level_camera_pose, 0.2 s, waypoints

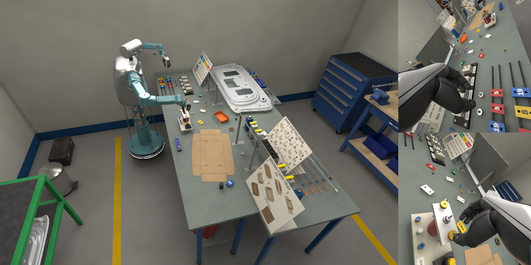R -119 1280 1640, -1 100 0, 60 0 80, 34, tips 15 22 124, 24 71 125, 7 71 125. L -376 1223 2425, 1 100 -1, -80 1 60, 28, tips 15 -25 125, 24 -68 126, 6 -68 125. Base. Camera 1466, 0 69 73, 100 0 0
R470820660499600500560500580034t500500500i500500500m500500500 L406806856501600499420501560028t500500500i500500500m500500500 B500500500

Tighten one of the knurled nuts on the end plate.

R471824658499600500551501586034 L406806856501600499420501560027
